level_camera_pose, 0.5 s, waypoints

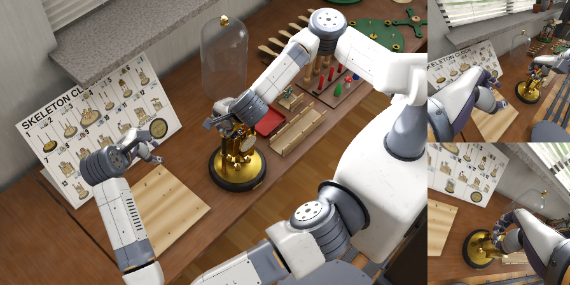R 7 1062 814, 0 100 -1, -43 1 90, 18, tips 14 30 124, 25 63 125, 6 63 125, -10 42 56, -22 41 51. L -164 958 667, 54 82 19, 34 0 -94, 21, tips 16 -22 124, 15 -72 126, 6 -43 74, -10 -40 66, -22 -39 59. Base. Camera 1322, -2 81 59, 100 2 0
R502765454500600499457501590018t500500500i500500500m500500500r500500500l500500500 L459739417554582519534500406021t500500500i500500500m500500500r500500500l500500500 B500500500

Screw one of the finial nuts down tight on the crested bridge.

R501765454500600499431500573027t500496500i500505500m500504500r500499501 L459740417
